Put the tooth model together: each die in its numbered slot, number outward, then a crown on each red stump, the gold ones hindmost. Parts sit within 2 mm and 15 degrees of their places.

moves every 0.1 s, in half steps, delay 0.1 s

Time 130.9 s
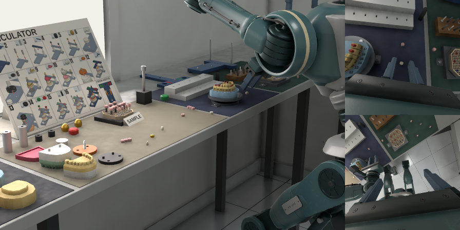C518 R609569739500600500583500556110e681527753 L563632725463584539573500568032e520551684

L502488500474500475500
L502488498474500475500
L502490500478500478500
L502492500483500484500
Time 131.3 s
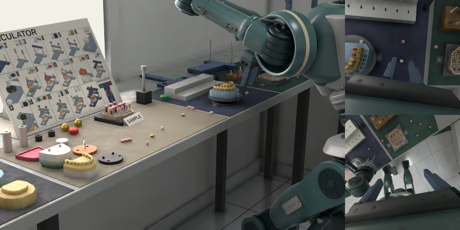C518 R609569739500600500583500556110e681526753 L563630725479595522573500568032e514552677

hold
L500500498498500498500
hold
hold
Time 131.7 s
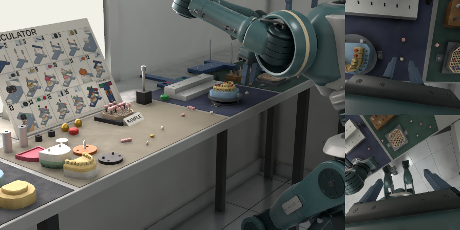C518 R609569739500600500583500556110e681526753 L564629725486598515573500568032e512553676

L498512504500502500488
L495524506500504500500
L493532505500504500500e501512506
L493534505500504500500
